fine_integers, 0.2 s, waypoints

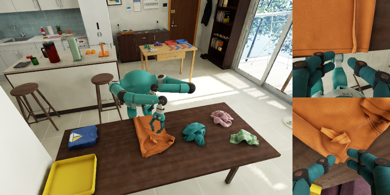R 616 34 121, 25 -27 -93, 61 79 -6, 20, tips 0 -19 145, 12 18 146, -12 18 146. L 334 21 91, 0 -34 -94, 0 -94 34, 22, tips 0 20 145, 12 -19 146, -12 -19 146. Base. Camera 1358 -155 959, -81 14 -58, 20 98 -5
61639,3370,12079,8890,26513,-2561,1990,0,-1909,14540,1152,1812,14631,-1151,1770,14628,33440,2149,9115,27985,5,-48,2240,0,2020,14490,1152,-1936,14637,-1152,-1923,14635,0,0,0

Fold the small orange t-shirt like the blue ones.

61645,3295,12077,8899,26511,-2548,2021,0,-1916,14499,1152,1901,14630,-1151,1782,14623,33420,2056,9133,27991,3,-49,2255,0,2091,14550,1151,-1925,14633,-1152,-1979,14632,50,-1351,-8
